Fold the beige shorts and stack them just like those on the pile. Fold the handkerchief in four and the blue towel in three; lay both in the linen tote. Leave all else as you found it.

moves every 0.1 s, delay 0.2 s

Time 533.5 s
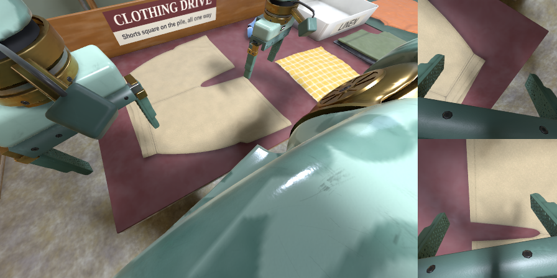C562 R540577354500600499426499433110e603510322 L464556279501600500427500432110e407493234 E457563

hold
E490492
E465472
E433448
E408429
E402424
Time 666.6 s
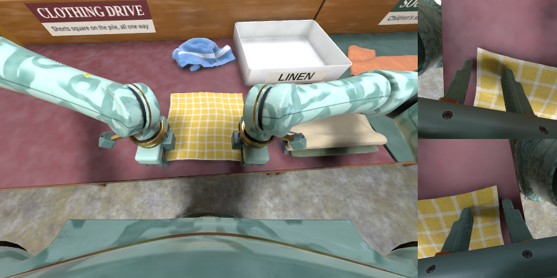C561 R524603290500600501498501400041e595551300 L468603292500600501502499600040e399527300 E500562

hold
R500500499 L500500500
R500501499
L500501500
R500501500 L500502500
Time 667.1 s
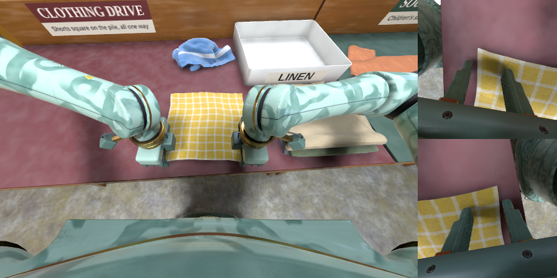C561 R524603290500600501498501400041e596551300 L468603292500600501502499600040e399527300 E500562

R500502500 L500502500
R500502499 L500502499
R500502499 L500502499
hold
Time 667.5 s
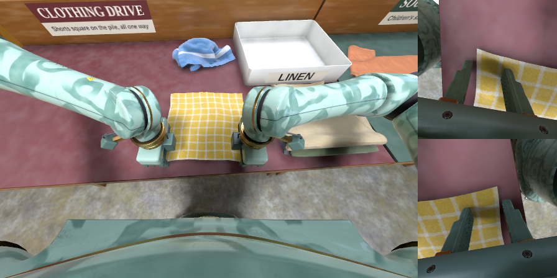C561 R524604290500600501498501400041e596552300 L468604292500600501502499600040e399527301 E500562

R500501500 L500502499
R500502500
R500502500500500500493 L500502499500500500493
R500501501 L500502501
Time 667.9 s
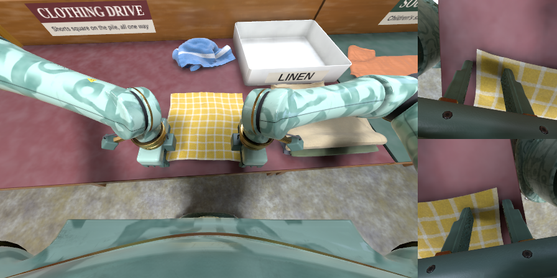C561 R524605290500600501498501400041e596552300 L468604292500600501502499600040e399528301 E500562

R500501503501500500493 L500501502500500500487
R500501504 L500502503
R500501504501500500494 L500502504500500500493
R500501505 L500501505
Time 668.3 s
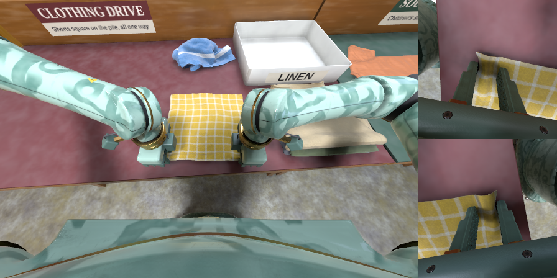C561 R524605291500600502498502400027e596552300 L468604293500600502502498600027e400528301 E500562

R500501505501500500493 L499502504500500500494
R501502505 L499502504501500500500
R501501504500500500495 L500501504501500500495
R500501505500500500500 L500501505
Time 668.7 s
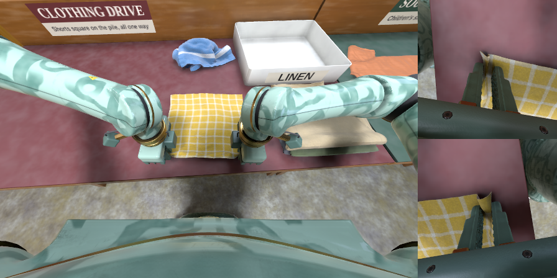C561 R524605293500600503498503400013e596552300 L468604294500600502502498600013e399528301 E500562

R500502504501500500495 L500502504
R500502503 L500502503
R501501503 L500501503501500500500
hold
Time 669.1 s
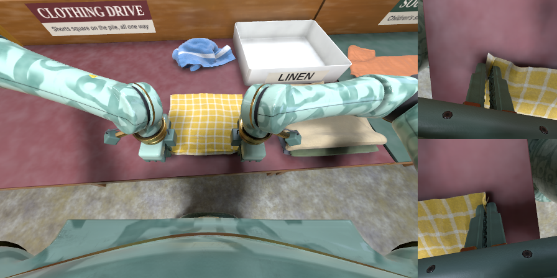C561 R524605294500600503498503400002e596553300 L468604296500600503502497600008e399528301 E500562

R501502501 L499502501
hold
hold
hold
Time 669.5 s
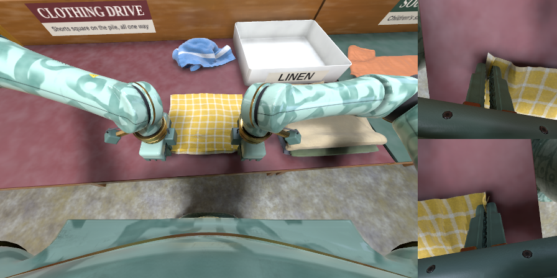C561 R524605295500600504498504400002e596553300 L468604296500600504502496600008e399528301 E500562

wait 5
L499501500500500500504
L499501500500500500495
L500501500500500500494
L500501499500500501495
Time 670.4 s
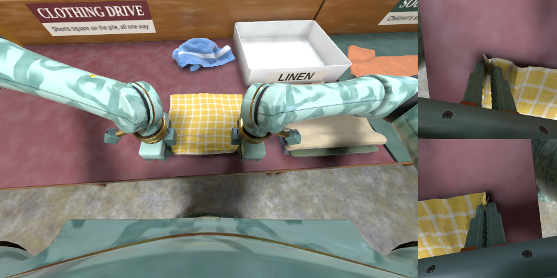C561 R524605295500600504498504400002e596553300 L468604296501600504502496600002e399528300 E500562

hold
hold
hold
hold
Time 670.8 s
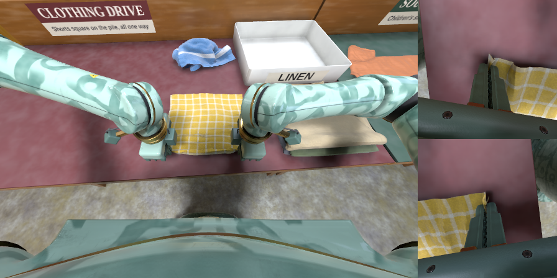C561 R524605295500600504498504400002e596552300 L468604296500600504502496600002e399527301 E500562

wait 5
R500496502500501499500 L501495502499501499500
R499490504 L502490504498501499500
R499486505499500499500 L501487505
R500485505 L500486506499500500500
R500484506499500500500 L500485507
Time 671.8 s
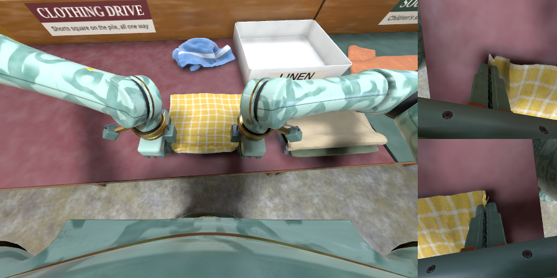C561 R524602296501600503498503400002e596549301 L469601298501600502502498600002e399525300 E500562

R500484508498500500500 L500485508498500501500
R500485509498500500500 L500484509
R500485510498500500500 L501484511498500500500
R500484511498500500500 L500484512497500500500
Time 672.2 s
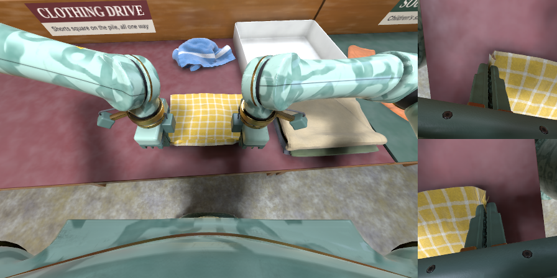C561 R524595300501600501498501400002e596544301 L469595301500600500502500600002e398521299 E500562

R500483512497500500500 L500484513497500500500
R501484514496500500500 L500485515497500500500
R501484516496500500500 L500485516496500500500
R500486517496500500500 L500486518495500500500
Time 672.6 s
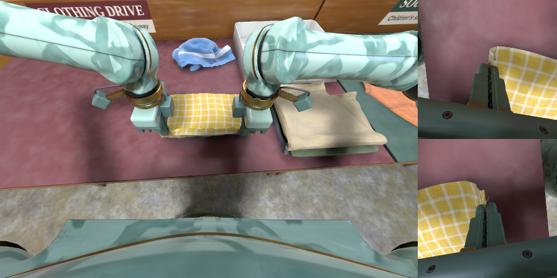C561 R524588305501600496498496400002e596539302 L469588307500600496502504600002e398518298 E500562

R500487518495500500500e496497502 L501488519495500500500
R500488519494500501500 L501489520494500500500
R501490521493500501500 L500490522493500500500
R501492522492500500500 L500492522492500501500
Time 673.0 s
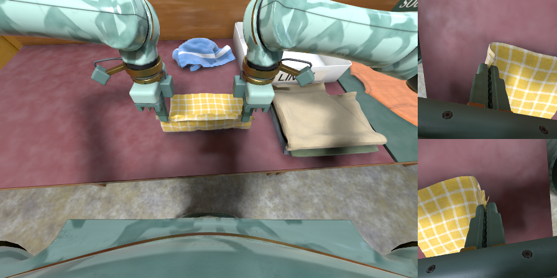C561 R524583313500599488498488401002e594537303 L469583315500599488502512599002e401517299 E500562

R500494522492500500500 L500494523492500501500
R500499521492500500500 L500499522492500500500
R501504520492500500500 L500505521492500500500
R501510519492501500500 L500511520492500500500
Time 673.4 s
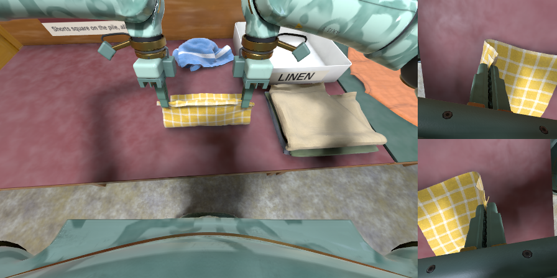C561 R524581324500597474498474403002e589535305 L469581326500597474503526597002e407517302 E500562

R501514519492501500500 L500514519492500501500
R500516518493500500500 L500516518493500501500
R500516517493500500500 L500516517493500500500
R501515515494500500500 L500515516494500500500
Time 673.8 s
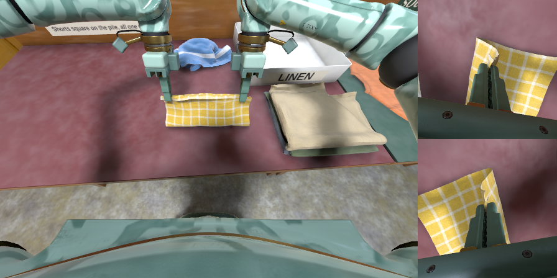C561 R525587332499593463498463407002e583538307 L469587334499593463502537593002e415523307 E500562

R501513514495500500500 L501513515495500500500
R501513513495500500500 L501513514495500500500
R500513513495500500500 L500513514495500501500e521523506
R500513512496500500500 L500513513496500501500e519527505
